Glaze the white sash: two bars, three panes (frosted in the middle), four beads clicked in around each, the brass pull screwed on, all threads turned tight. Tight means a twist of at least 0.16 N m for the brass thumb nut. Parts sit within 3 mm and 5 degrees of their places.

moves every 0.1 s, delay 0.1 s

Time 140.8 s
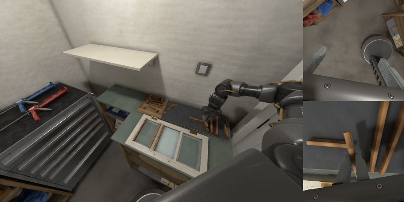C543 R598656359500600500600500492011e631560314 L350584262500600500594500533110e357501202 E479543

R436500479499480500500e476500525
R436499480499480500500
R437499480499481500500
R436500479500481501500
R437500480500481501500
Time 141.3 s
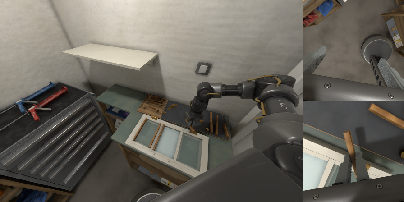C543 R566655350501600500597499525011e619560327 L350583262500600500594500533110e357501202 E479543

R437500480500481500500e449504531
R437500480499481500500e443502530
R436500479499481500500e437496528
R436499479500480500500e432495524
R437499480500481500500e432497519
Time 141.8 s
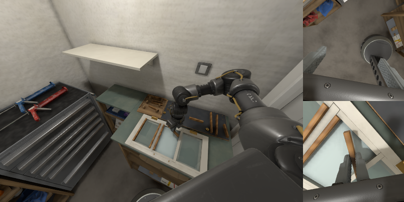C543 R531656340500600500581500559011e586562345 L350584262500600500594500533110e357501202 E479543

R438500479500481500500e431502513
R438499480500481501500e432503507
R436499480500480501500e428494503
R438500480500481501500e429490498
R441500481500482500500e435492494
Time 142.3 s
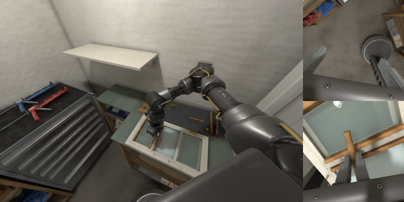C543 R503655331500600500560500580011e558561350 L350584262500600500594500533110e357501202 E479543

R452499484500485500500
R465499488500489500500
R482499494
R495500498500498501500
hold
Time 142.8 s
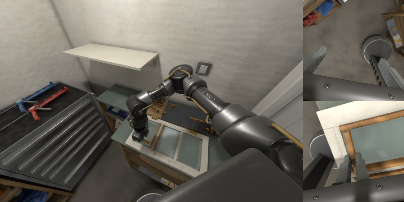C543 R485655326500600500544500590011e535559347 L351584263500600500594500533110e357501202 E479543

hold
R500500500
R499502499501500501500
R498507496502500503500
R498509494502500504500
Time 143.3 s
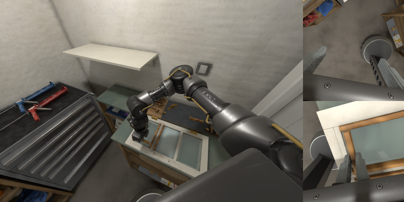C543 R484656325498600501543500590011e535561347 L351584263500600500594500533110e357501202 E479543

R499509494502500503500
R500505497501500502500
R501503497
R502503498499500499500
R501506498499500496500
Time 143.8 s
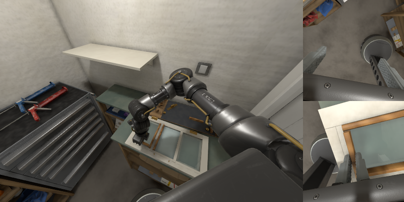C543 R484659323495600503543500590011e536563347 L350584262500600500594500533110e357501202 E479543

R500508499498500495500
R499509498
R499511499
R499513499500500500500
R500512500
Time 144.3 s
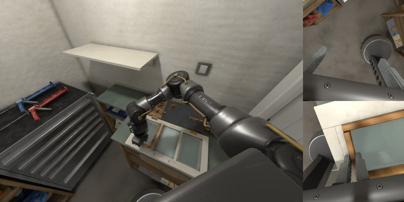C543 R484663323500600501543499590011e532566346 L351584263500600500594500533110e357501202 E479543

R500510499
hold
hold
hold
R500505499
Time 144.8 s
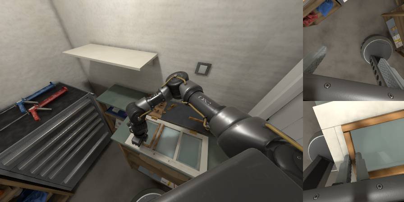C543 R484663324500600501543499590011e532567346 L350584263500600500594500533110e357501202 E479543

R500500499
R500499499
hold
hold
hold
hold
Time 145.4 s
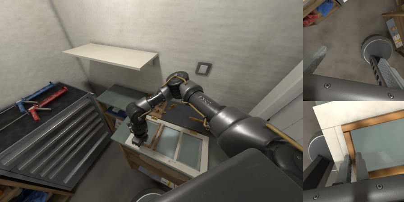C543 R484663323500600501543499590011e532566346 L350583262500600500594500533110e357501202 E479543

R500499499500500500511
hold
hold
R500499500
R501494503e500491501
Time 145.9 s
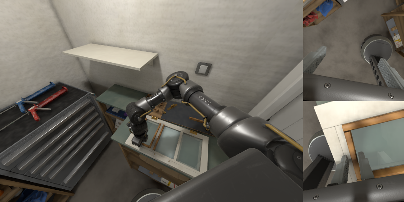C543 R484663323500600501543499590022e532566346 L350584263500600500594500533110e357501202 E479543

R502484508
R506480521500502501500
R511484539500503502500
R515492554501504503500
R517496561502504504500
